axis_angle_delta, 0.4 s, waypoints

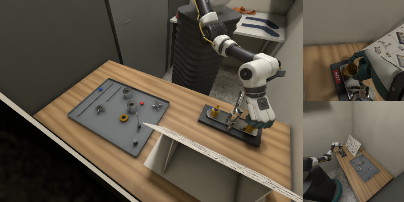R 674 -222 82, 2 12 -99, 99 -16 0, 11, tips -4 28 124, 33 63 125, 6 45 68, -10 42 60, -22 41 55. Base. Camera 804 -705 589, -61 20 -76, 36 93 -4

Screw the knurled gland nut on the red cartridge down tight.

position: 0.0 0.0 0.0; gripper: 0.2; thumb: 1.6 0.6 -0.1; index: -1.0 -0.7 -0.3; middle: 0.0 0.0 0.0; ring: 0.0 0.0 0.0; little: 0.0 0.0 0.0
base: 0.0 0.0 0.0
